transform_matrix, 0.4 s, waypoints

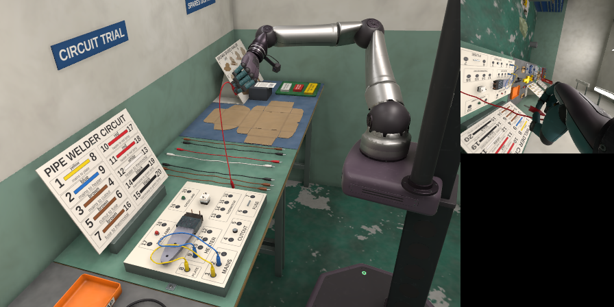R 529 110 1168, 58 58 -58, -70 71 0, 0, tips 18 35 106, 19 55 108, 7 44 66, -10 42 59, -22 41 53. Base. Camera -59 1083 1591, 46 -73 -50, -86 -50 -7
matrix: -0.410 -0.704 0.580 0.529 -0.403 0.711 0.577 0.110 -0.818 0.003 -0.575 1.168; gripper: 0.000; thumb: 0.018 0.035 0.106; index: 0.019 0.055 0.108; middle: 0.007 0.044 0.066; ring: -0.010 0.042 0.059; little: -0.022 0.041 0.053
base: 0.000 0.000 0.000

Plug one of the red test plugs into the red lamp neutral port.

matrix: -0.408 -0.704 0.582 0.529 -0.399 0.710 0.580 0.110 -0.821 0.005 -0.571 1.190; thumb: 0.019 0.038 0.105; index: 0.020 0.052 0.107; little: -0.021 0.041 0.053
